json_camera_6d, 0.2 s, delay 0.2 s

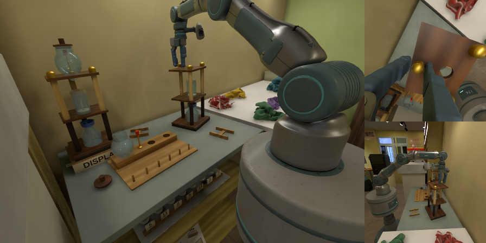R 1 -325 963, 7 91 40, 84 16 -52, 34. Base. Camera 453, -6 -91 -41
{"arm": {"position": [0.001, -0.325, 0.963], "rotation": [0.537, -0.372, 0.757, 0.841, 0.164, -0.516], "gripper": 0.034}, "base": [0.000, 0.000, 0.000]}

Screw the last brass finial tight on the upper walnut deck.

{"arm": {"position": [0.001, -0.329, 0.973], "rotation": [-0.199, -0.382, 0.902, 0.977, -0.143, 0.155], "gripper": 0.034}, "base": [0.000, 0.000, 0.000]}
